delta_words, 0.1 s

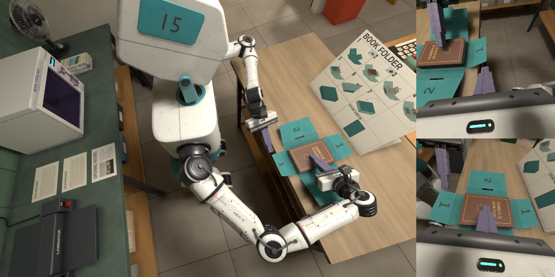R 332 802 250, -16 63 76, 98 -1 21, 0. L 164 823 307, 26 71 -66, -93 0 -37, 0. Base. Camera 1746, -13 90 42, 99 14 0

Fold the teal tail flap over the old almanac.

R left 1 down 11 near 2 tipnear 1 L right 1 down 2 near 3 tipaway 0 B500500500
